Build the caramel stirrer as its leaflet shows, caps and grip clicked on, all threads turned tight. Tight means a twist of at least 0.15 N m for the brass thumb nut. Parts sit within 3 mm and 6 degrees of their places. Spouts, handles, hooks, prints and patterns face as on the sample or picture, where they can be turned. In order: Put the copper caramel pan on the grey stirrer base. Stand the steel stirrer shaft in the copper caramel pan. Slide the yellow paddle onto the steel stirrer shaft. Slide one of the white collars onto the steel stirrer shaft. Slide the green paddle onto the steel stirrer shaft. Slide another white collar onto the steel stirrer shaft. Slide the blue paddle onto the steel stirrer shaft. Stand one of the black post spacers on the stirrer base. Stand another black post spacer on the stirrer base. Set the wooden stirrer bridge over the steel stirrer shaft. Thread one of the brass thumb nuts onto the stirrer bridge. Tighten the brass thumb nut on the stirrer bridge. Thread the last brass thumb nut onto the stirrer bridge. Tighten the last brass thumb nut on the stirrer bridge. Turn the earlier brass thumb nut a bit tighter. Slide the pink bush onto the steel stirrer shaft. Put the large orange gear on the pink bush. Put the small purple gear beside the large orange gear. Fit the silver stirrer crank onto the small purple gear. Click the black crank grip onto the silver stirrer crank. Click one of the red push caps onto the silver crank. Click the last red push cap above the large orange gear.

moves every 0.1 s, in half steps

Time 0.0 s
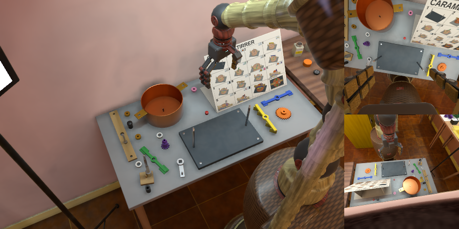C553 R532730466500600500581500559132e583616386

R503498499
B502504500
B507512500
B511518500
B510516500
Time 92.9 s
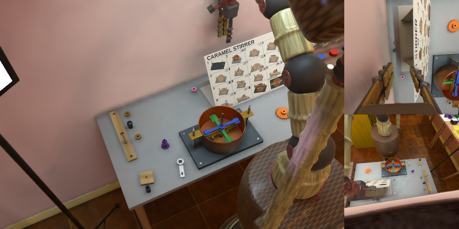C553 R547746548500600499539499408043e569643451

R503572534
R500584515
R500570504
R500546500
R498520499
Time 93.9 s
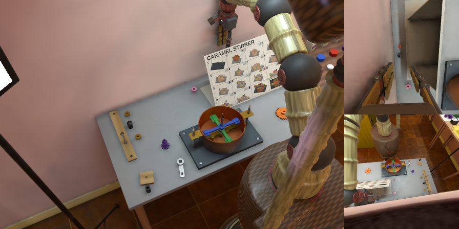C553 R548766554499600500539501408043e569654458

R508518486
R510528487
R508544490
R505554493
R503562497
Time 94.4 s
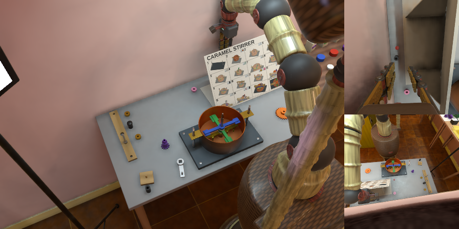C553 R550776552500600500539500408035e569658460

R503564499
R503562497
R503560497
R501554498504500500500
R500550500506500500500
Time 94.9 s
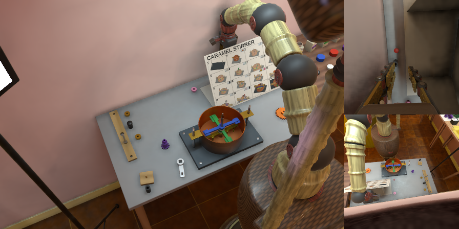C553 R551794553500600500539500408035e568668465

R497538503507500503500
R496534505509500504500
R497528507509500504500
R498526506509500504500
R497518503507500503500
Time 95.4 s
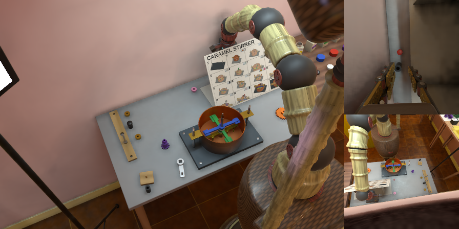C553 R550804555497600507539508408035e569673466

R498510499506500502500
hold
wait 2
R499496497
hold
R497496497
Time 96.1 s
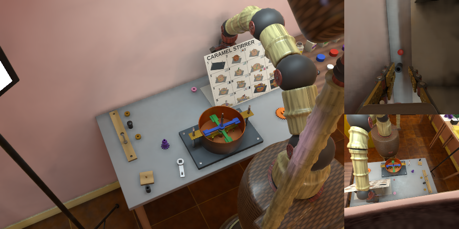C553 R550806555496599510539510409035e569673466

hold
R498494495
hold
hold
R500498500
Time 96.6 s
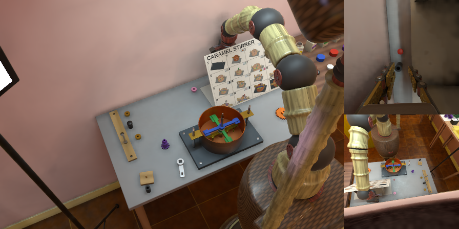C553 R549806555496599510539510409035e568673465

R499500502
R497504501
R497510503
R497514501
R498514499
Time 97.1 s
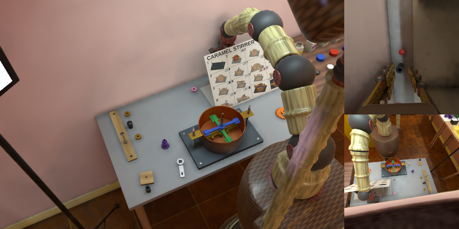C553 R549808556496599509539510409035e568676467

R499512497
R502512496
R502510496
R501504498
R499498497
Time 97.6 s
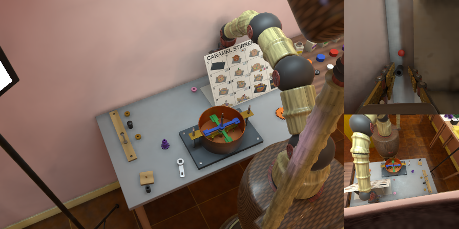C553 R549813556496599509539510409035e568679468

R499496497
R499496497500500500481
hold
hold
hold
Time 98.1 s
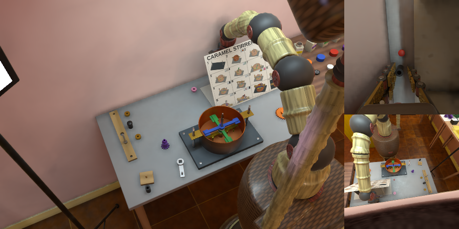C553 R549813557496599509539510409026e568679468

hold
hold
R500498496500500500494
hold
hold
hold
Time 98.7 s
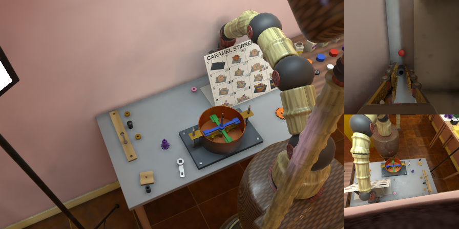C553 R549813557496599509539510409019e568679468

R502492496
R502486494
R503474493
R502464490
R503458488496500498500
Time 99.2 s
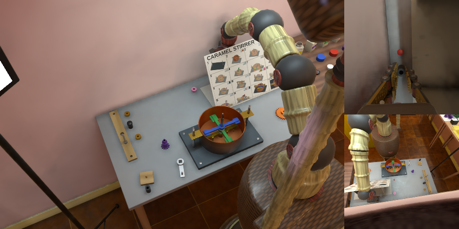C553 R549807555496599509539510409019e568675466

R505456489493500497500
R505456487491500496500
R505450487489500495500
R503442488491500496500
R502432490493500495500
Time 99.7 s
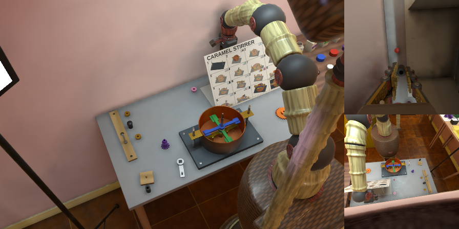C553 R551795553499600501539502408019e568669465

R501422492
R500414496498500499500
R499410497
R500410500
R501412498
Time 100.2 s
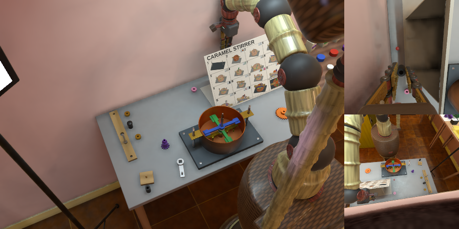C553 R551772553500600500539500408019e569657460

R500412496
R499406497
R499404493
R502410479
R505420461
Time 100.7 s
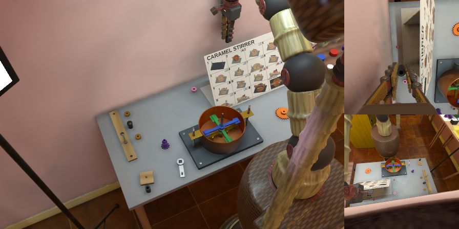C553 R551751551500600500539500408019e571645453

R512444434
R518470408
R522494394
R522506392
R523520395
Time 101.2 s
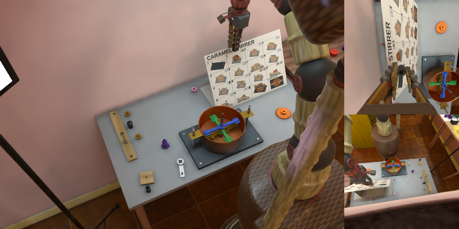C553 R556744528500600501539501408019e574628434

R523528395
R523532395
R523530395
R524528393
R522530392
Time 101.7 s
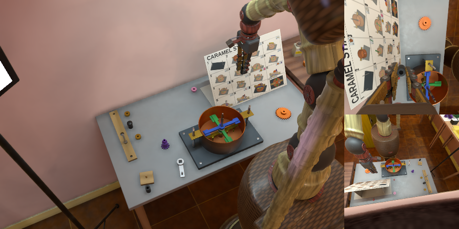C553 R563754497500600501539501408019e578619418

R522530394
R523530397
R524528400
R521528407
R515520431
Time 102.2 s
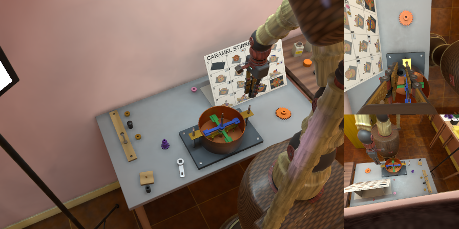C553 R568763471500600501539501408019e581614404

R510510454
R504502480
R502500494
hold
hold
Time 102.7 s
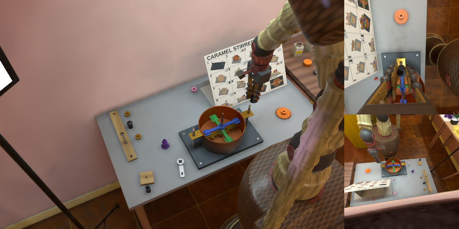C553 R569764467500600500539500408019e581614402

hold
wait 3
R501498498
hold
hold
R499502497
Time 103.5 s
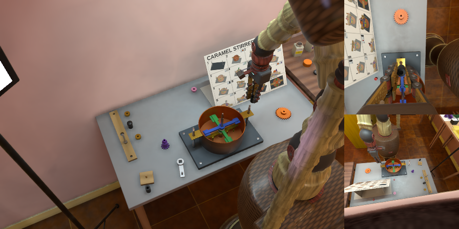C553 R569764467500600500539500408019e581614402

R495510496501500503500
R491518494503500503500
R491522494
R495522496
R499524497
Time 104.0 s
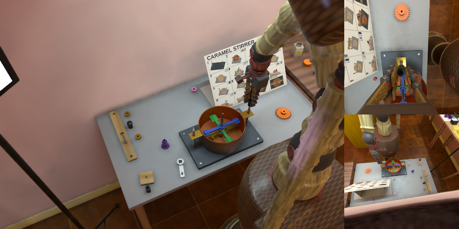C553 R567770466499600501539501408019e580616405

R501532498
R503542499
R503544499
R502544496
R502532496
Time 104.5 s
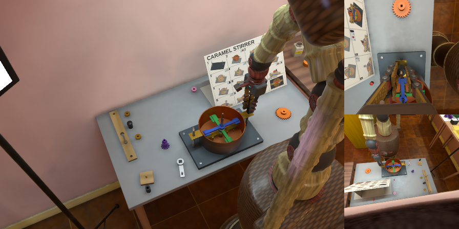C553 R567782466499600501539501408019e579622414

R503520499
R503510497
R502506496
hold
R503500499
hold
